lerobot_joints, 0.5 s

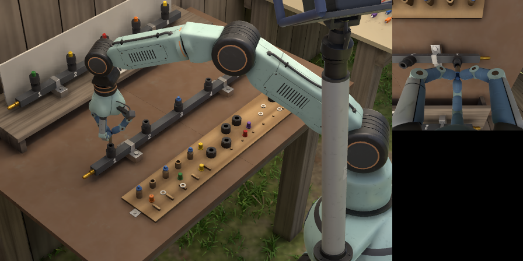R joints -26 45 57 -4 69 -33, 563 281 930, -1 0 -100, 50 87 0, 10, tips 0 -13 133, 11 7 133, -12 6 133. Torso joints 236. Base. Camera -495 1148 2109, 49 -57 -65, -75 -66 2
{"j1.pos": -26.1, "j2.pos": 45.1, "j3.pos": 57.4, "j4.pos": -4.2, "j5.pos": 69.2, "j6.pos": -32.9, "grip.pos": 7, "thumb_x.pos": 0.0, "thumb_y.pos": -13.0, "thumb_z.pos": 132.5, "index_x.pos": 11.1, "index_y.pos": 6.9, "index_z.pos": 132.5, "middle_x.pos": -11.7, "middle_y.pos": 5.9, "middle_z.pos": 133.0, "t1.pos": 236.0, "forward.pos": 0.0, "left.pos": 0.0, "turn_left.pos": 0.0}

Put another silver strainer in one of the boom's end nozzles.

{"j1.pos": -26.0, "j2.pos": 45.2, "j3.pos": 57.6, "j4.pos": -4.3, "j5.pos": 68.6, "j6.pos": -32.9, "grip.pos": 0, "thumb_x.pos": 0.0, "thumb_y.pos": -10.4, "thumb_z.pos": 131.1, "index_x.pos": 8.4, "index_y.pos": 5.5, "index_z.pos": 130.6, "middle_x.pos": -7.8, "middle_y.pos": 4.0, "middle_z.pos": 130.4, "t1.pos": 236.0, "forward.pos": -0.1, "left.pos": 0.1, "turn_left.pos": 0.0}
